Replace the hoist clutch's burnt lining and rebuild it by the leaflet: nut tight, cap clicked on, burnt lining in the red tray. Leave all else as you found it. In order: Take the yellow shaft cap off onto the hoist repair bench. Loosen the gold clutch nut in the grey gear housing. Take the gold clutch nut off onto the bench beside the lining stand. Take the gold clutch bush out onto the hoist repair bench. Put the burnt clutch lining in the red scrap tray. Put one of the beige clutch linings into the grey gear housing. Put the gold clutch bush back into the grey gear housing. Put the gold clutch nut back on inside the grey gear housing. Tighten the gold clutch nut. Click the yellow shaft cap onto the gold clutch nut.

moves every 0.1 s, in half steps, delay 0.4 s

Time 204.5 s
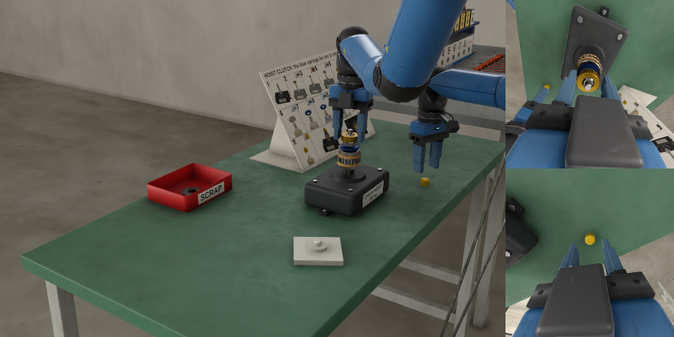C522 R610650623500600500586500551046e649575555 L556622603500600500404500528048e566564524

L500500500502500501460
L501500498500500500460
L498500499500500500460
L498500499500508500490
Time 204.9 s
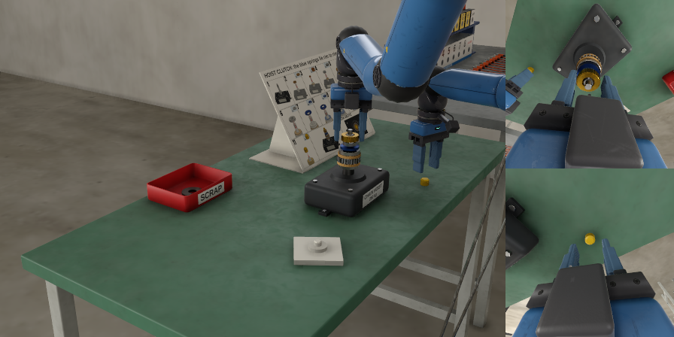C522 R610650623500600500586500551046e649575555 L556622603500600500400500510048e566564524

L498500499500548500490
L498500499500588500490
L496500499500604500500
L496500499500608500500
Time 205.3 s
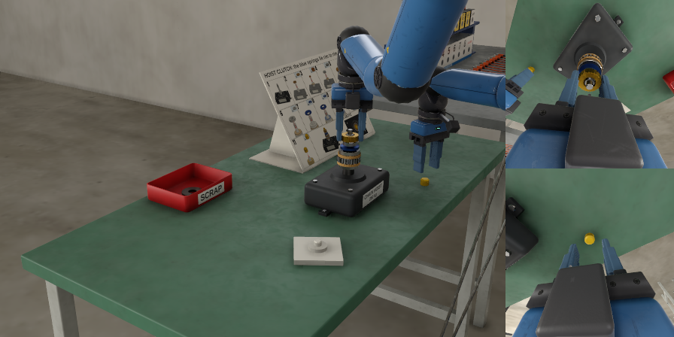C522 R610650623500600500586500551046e649575555 L556622603500600500401500511041e566564524

L496500501500610500500
L496500501500610500500
L496500501500610500500
L496500501500608500500
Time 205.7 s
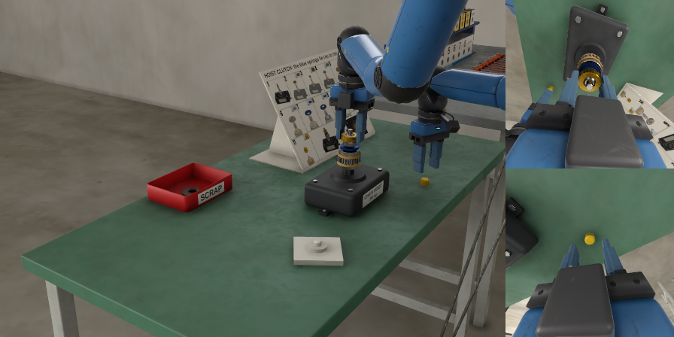C522 R610650623500600500586500551046e649575555 L557622603500600500427500569041e566564524

L495500503500608500500
L495500503500610500500
L495500503502610501500
L494500504502608501500
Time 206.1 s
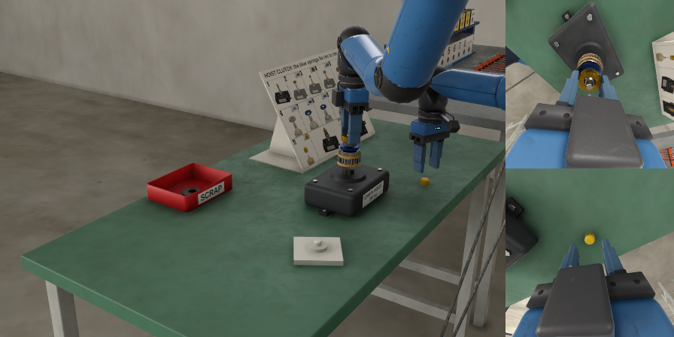C522 R610650623500600500586500551046e649575555 L557622603500600500503500600041e566564524

L494500504502608501500
L496500505502610501500
L496500505502610501500
L496500505502610501500
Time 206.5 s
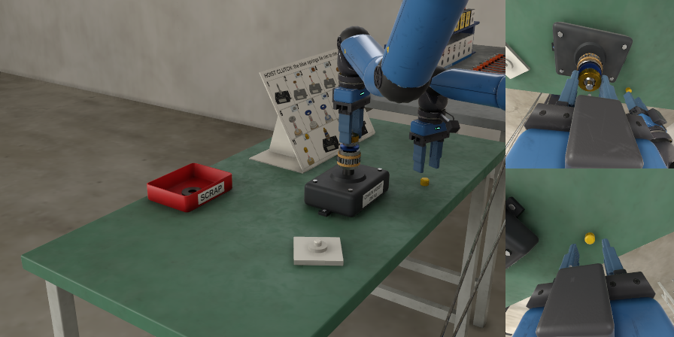C522 R610650623500600500586500551046e649575555 L557622603500600499576500565041e566564524

L496500505502610501500
L498500506503610499500
L498500506501608498500
L499500504501610498500
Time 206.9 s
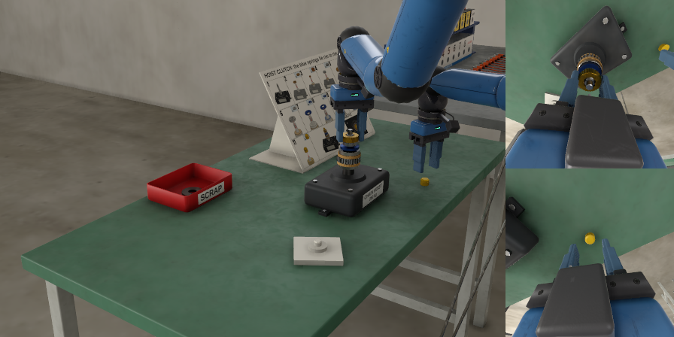C522 R610650623500600500586500551046e649575555 L556622603500600499599500488041e566564524

L499500504501610498500
L499500504500608500500
L499500502500608500500
L499500502500610500500
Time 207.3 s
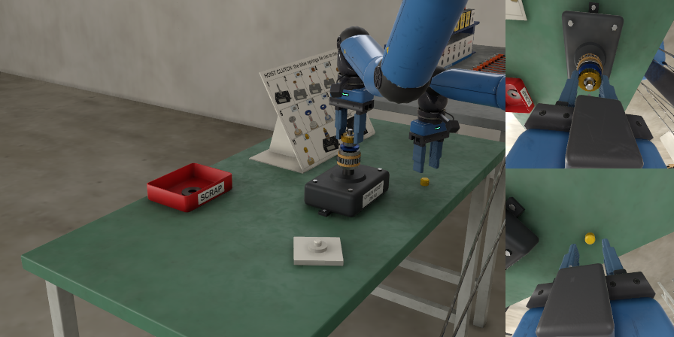C522 R610650623500600500586500551046e649575555 L556622603500600500558500418041e566564524

L499500502500610500500
L499500502500608500500
L500500500500608500500
L500500500500600500500
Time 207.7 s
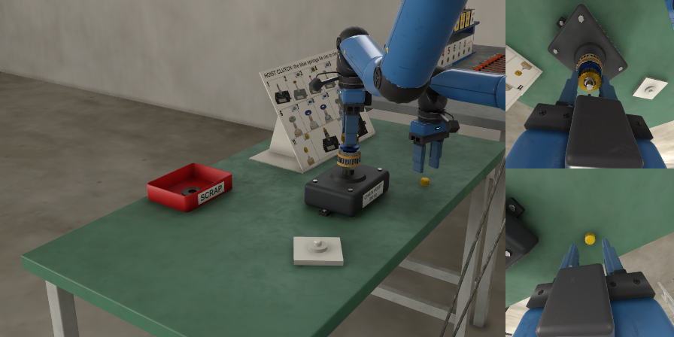C522 R610650623500600500586500551046e649575555 L556622603500600500478500402041e566564524

L500500500500562500500
hold
hold
L498500499500500500500
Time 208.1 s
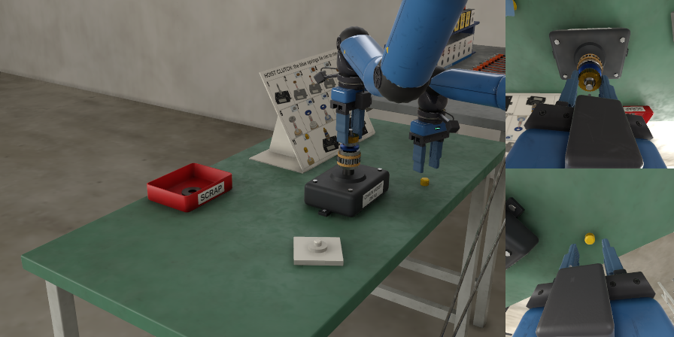C522 R610650623500600500586500551046e649575555 L556622603500600500413500451041e566564524

hold
L498500499500500500510
L498500499500500500508
hold
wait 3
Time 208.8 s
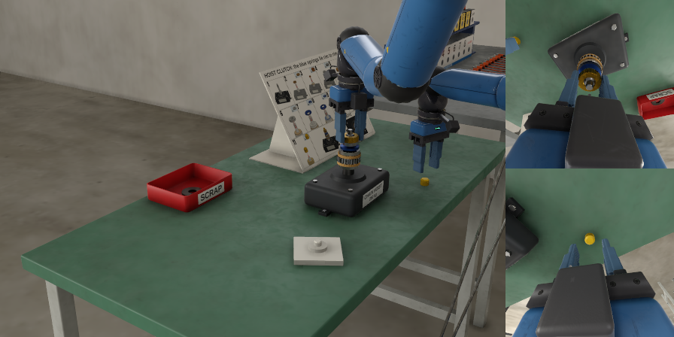C522 R610650623500600500586500551046e649575555 L556622603500600500406500467041e566564524

R501502498 L502500501500492500500
R501518498 L502500501500454500500
R501534498 L501498498500412500500
R500538500 L500498500500396500500
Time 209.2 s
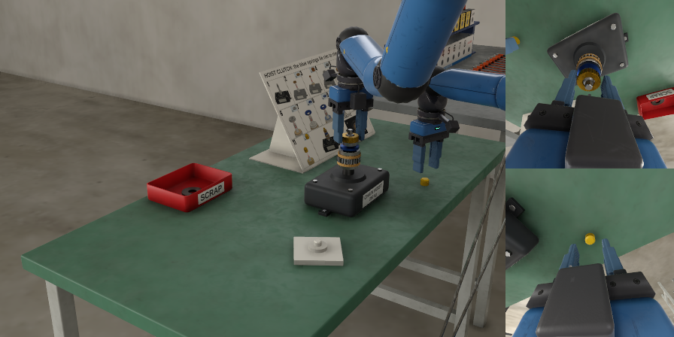C522 R610650623500600500586500551046e649575555 L556623603500600500406500467049e566564524

R499532502 L500500500500394500500
R500524500 L500500500500392500500
R501518498 L500500500500392500500
L501498498500392500500
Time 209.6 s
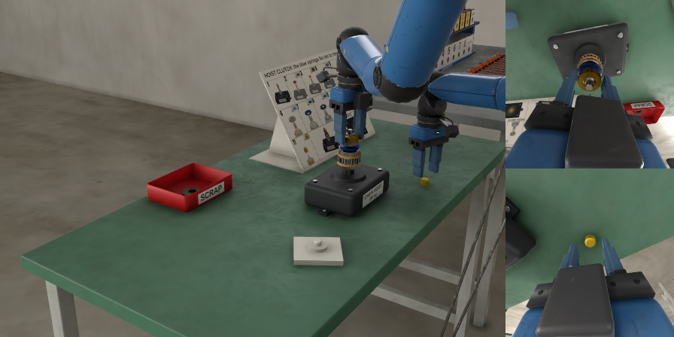C522 R610655622500600500586500551046e648574556 L556622603500600500430500429049e566564524

R500502500 L501498498500392500500
R500500500 L500500500500392500500
L500500500500392500500
L500500500500394500500
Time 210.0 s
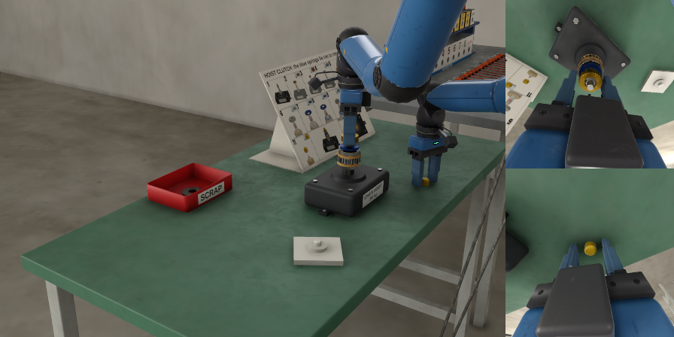C522 R610661623500600500586500551046e647574558 L556623603500600500506500400049e566564524

L500500500500394500500
L500498500500392500500
L501498498500392500500
L501500498500392500500
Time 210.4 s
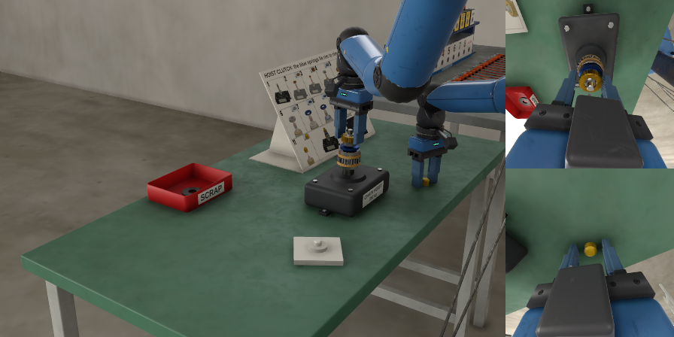C522 R610661623500600500586500551046e647574558 L556622603500600500578500437049e566564524

L500500500500392500500
L500500500500392500500
L500500500500392500500
L500500500501392498500
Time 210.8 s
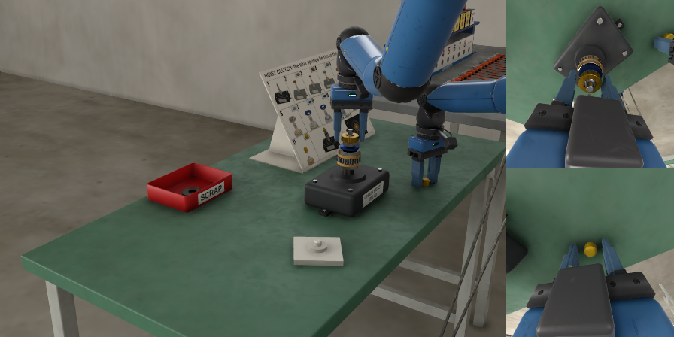C522 R610661623500600500586500551046e647574558 L556623603500600500597500525049e566564524

L500498500502392501500
L501498498500392500500
L501500498500392500500
L500500500500392500500
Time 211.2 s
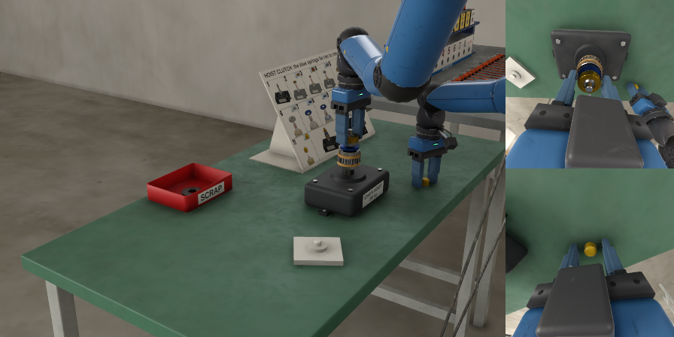C522 R610661623500600500586500551046e647574558 L556623603500600500555500584049e566564524

L500500500500392500500
L500498500500392500500
L500498500500392500500
L500498500500392500500
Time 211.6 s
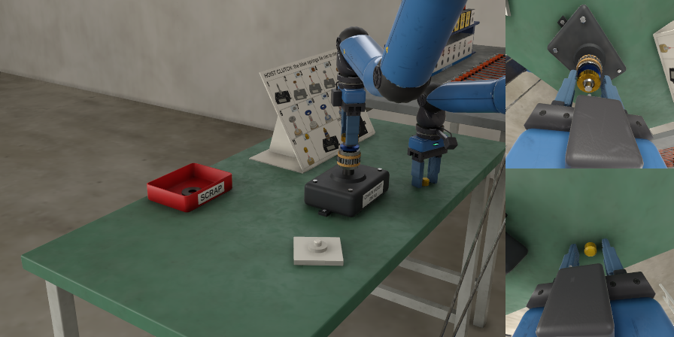C522 R610661623500600500586500551046e647574558 L556623603500600500465500594049e566564524

L500500500500400500500
L500500500500440500500
L500500500502480501500
hold
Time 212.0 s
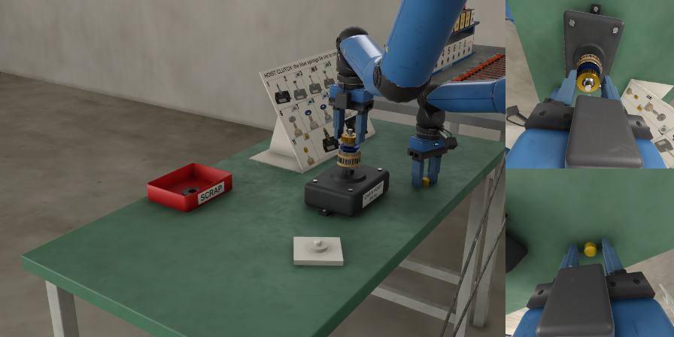C522 R610661623500600500586500551046e647574558 L556622603500600500407500537049e566564524

R500498500500500500460 L501500498500500500460
R500498500500500500460 L501500498498502499460
R500500500500500500460 L501500498500502500460
L500498500
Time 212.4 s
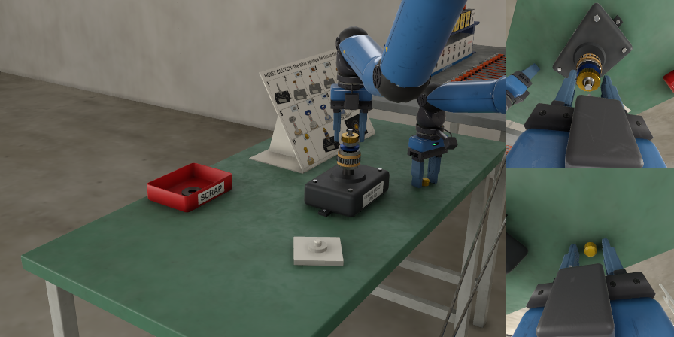C522 R610661623500600500586500551046e647574558 L556623603500600501400500509049e566564524

hold
R501498498500500500464 L497498501500498500460
hold
R500500500
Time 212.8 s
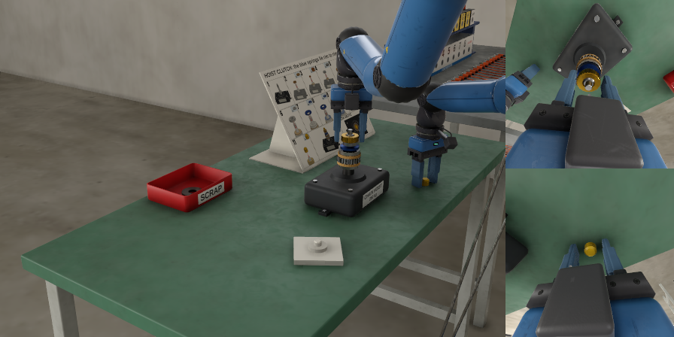C522 R610661623500600500586500551036e647574558 L556623603500600500401500511041e566564524

R500498500 L497498501500508500500
R500478500 L497498501500548500500
R500458500 L497498501500588500500
R498454499 L497498501500604500500
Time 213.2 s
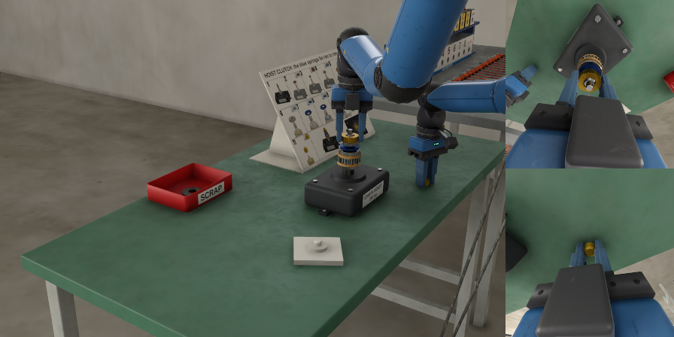C522 R610661622500600500586500551021e647574558 L556623603500600500400500510041e566564524

R498460499 L497498501500608500500
R500476500 L496498501500610500500
R500492500 L496498501500610500500
L496498501502610501500
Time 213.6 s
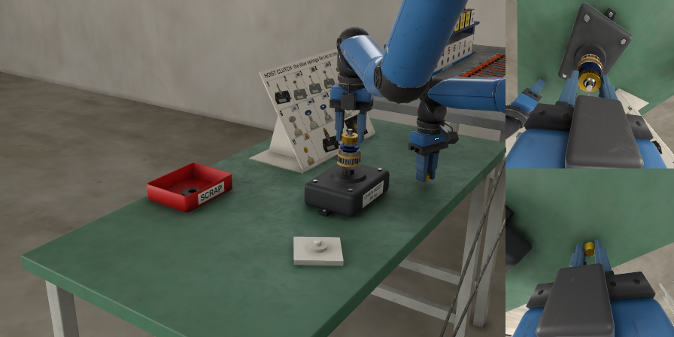C522 R610653623500600500586500551021e648575555 L557623603500600500420500561041e566564524

L495498503502610501500
L495498503502610501500
L495498503502608501500
L497498503502608501500
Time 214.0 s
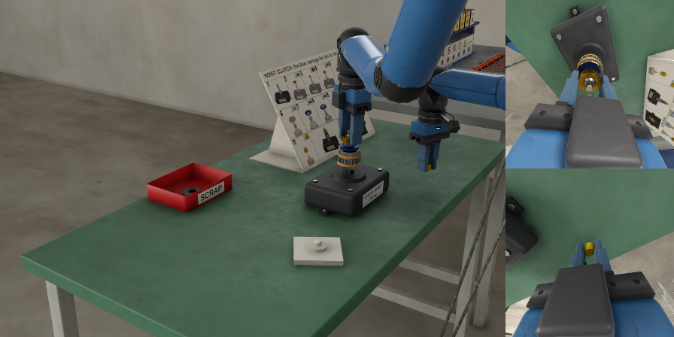C522 R610650623500600500586500551021e649575555 L557623603500600500492500600041e566564524

L497498503502610501500
L497498503502610501500
L497498503502610501500
L497498503502610501500
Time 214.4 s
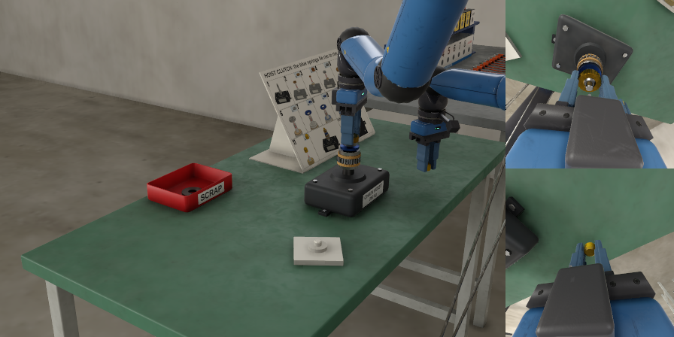C522 R610650623500600500586500551021e649575555 L557623603500600500560500580041e566564524

L497498503500610500500
L497498503501608498500
L497498503501608498500
L499498504501610498500
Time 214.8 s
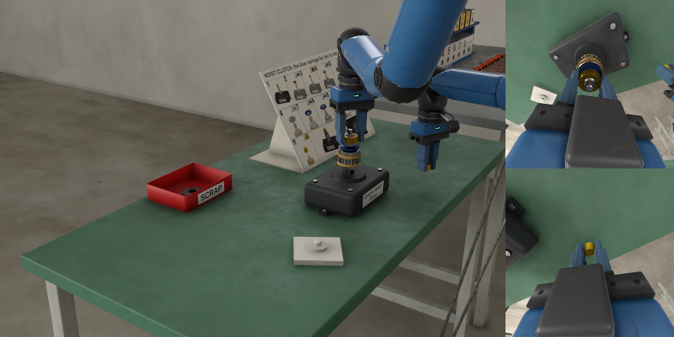C522 R610650623500600500586500551021e649575555 L556623603500600500600500498041e566564524

L499498504501610498500
L499498504501610498500
L499498504500610500500
L499498502500610500500
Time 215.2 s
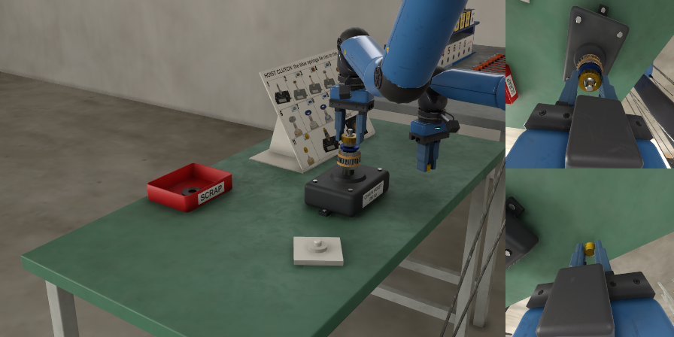C522 R610650623500600500586500551021e649575555 L556623603500600500573500432041e566564524

L499498502500610500500
L499498502500612500500
L499498502500610500500
L500498500500612500500
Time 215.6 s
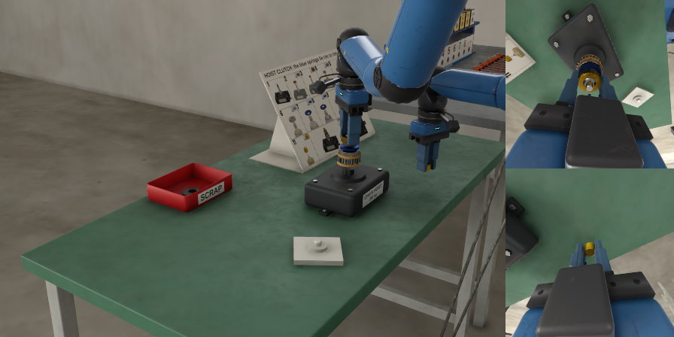C522 R610650623500600500586500551021e649575555 L556623603500600500489500401041e566564524

L501498498500604500500
L501500498501566498500
L501500498500524500500
hold
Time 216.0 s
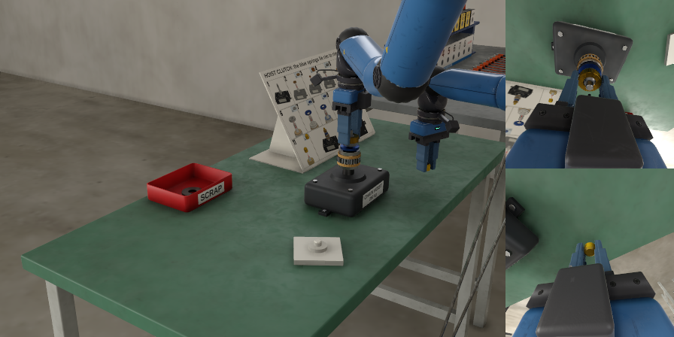C522 R610650623500600500586500551021e649575555 L556623603500600500419499441041e566564524

hold
L499500497500504500500
hold
L499500497500504500521
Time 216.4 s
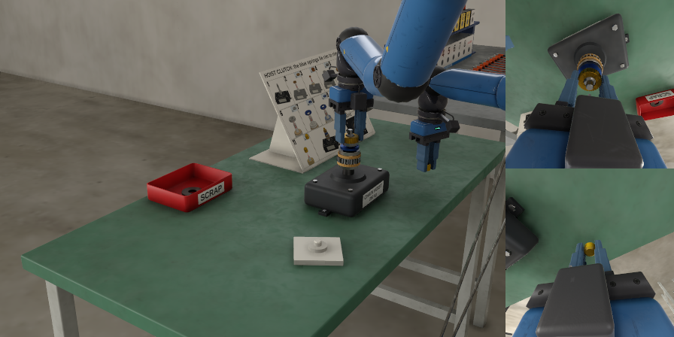C522 R610650623500600500586500551021e649575555 L556623604500600500406500465041e566564524

hold
hold
hold
hold
hold
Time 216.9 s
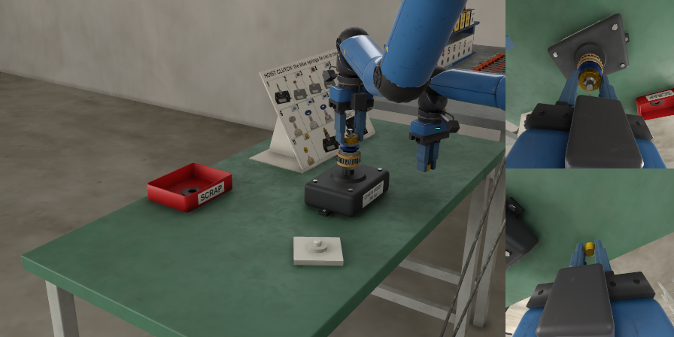C522 R610650623500600500586500551021e649575555 L556623604500600500406500466041e566564524

R492492497 L500488500
R478476490 L503468499
R461456485 L501458490500496500500
R448440478 L503458473500494500500
